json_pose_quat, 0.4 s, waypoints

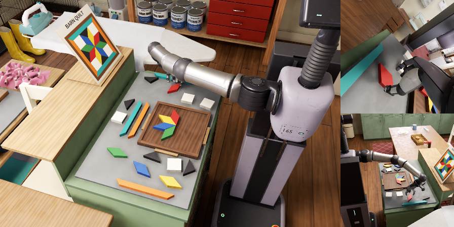R -229 -521 908, 0 0 -100, 15 99 0, 33, tips 12 8 104, 12 71 106, 5 37 62, -9 33 56. Base. Camera 870 -234 1846, -67 -19 -71, -27 96 0
{"arm": {"position": [-0.229, -0.521, 0.908], "rotation": [0.001, 0.078, 0.997, 0.000], "gripper": 0.033, "thumb": [0.012, 0.008, 0.104], "index": [0.012, 0.071, 0.106], "middle": [0.005, 0.037, 0.062], "ring": [-0.009, 0.033, 0.056]}, "base": [0.000, 0.000, 0.000]}

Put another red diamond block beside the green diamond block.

{"arm": {"position": [-0.229, -0.521, 0.876]}}
